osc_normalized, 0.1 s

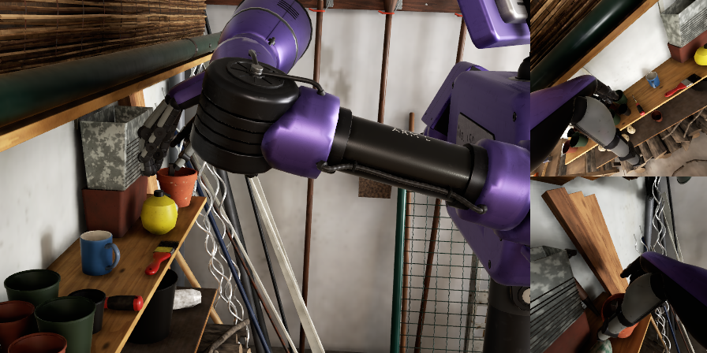R 885 -886 185, 69 7 -72, 27 -95 17, 118, tips 27 -16 217, 27 179 218, 10 76 137, -17 70 116, -37 68 104. L 660 -66 349, 0 0 -100, -100 0 0, 168, tips 26 18 216, 37 -182 218, 7 -183 219, -22 -184 213, -49 -181 180. Camera 446 1186 657, 6 -97 -25, -100 -7 3

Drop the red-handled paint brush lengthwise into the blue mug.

[0.000, 0.000, 0.000, 0.000, 0.000, 0.000, -0.44, 0.000, 0.000, 0.000, 0.000, 0.000, 0.000, 0.000, 0.000, 0.000, 0.000, 0.000, 0.000, 0.000, 0.000, 0.000, 0.000, 0.000, 0.000, 0.000, 0.000, 0.000, -1.00, 0.000, 0.000, 0.000, 0.000, 0.000, 0.000, 0.000, 0.000, 0.000, 0.000, 0.000, 0.000, 0.000, 0.000, 0.000]
